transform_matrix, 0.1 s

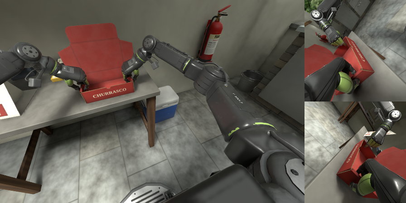R 630 -117 45, 25 4 -97, 0 100 4, 5, tips 15 32 124, 16 56 124, 6 47 61, -10 42 57, -22 41 51. L 632 122 60, 26 6 -96, 1 100 6, 0, tips 16 -39 122, 16 -57 123, 6 -45 63, -10 -43 56, -22 -41 51. Base. Camera 96 -30 425, 65 -26 -72, -38 -93 0
right matrix: -0.967 -0.001 0.255 0.630 0.010 0.999 0.042 -0.117 -0.255 0.043 -0.966 0.045; gripper: 0.005; thumb: 0.015 0.032 0.124; index: 0.016 0.056 0.124; middle: 0.006 0.047 0.061; ring: -0.010 0.042 0.057; little: -0.022 0.041 0.051
left matrix: -0.964 0.007 0.264 0.632 0.024 0.998 0.061 0.122 -0.263 0.065 -0.963 0.060; gripper: 0.000; thumb: 0.016 -0.039 0.122; index: 0.016 -0.057 0.123; middle: 0.006 -0.045 0.063; ring: -0.010 -0.043 0.056; little: -0.022 -0.041 0.051
base: 0.000 0.000 0.000

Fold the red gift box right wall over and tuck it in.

right matrix: -0.967 0.005 0.253 0.630 0.012 1.000 0.025 -0.125 -0.253 0.027 -0.967 0.038; gripper: 0.007; thumb: 0.015 0.030 0.124; index: 0.016 0.059 0.124
left matrix: -0.965 0.004 0.261 0.632 0.023 0.997 0.068 0.126 -0.260 0.071 -0.963 0.056; thumb: 0.022 -0.064 0.110; index: 0.021 -0.032 0.110; middle: 0.006 -0.045 0.062; little: -0.021 -0.041 0.052
base: 0.000 0.000 -0.001
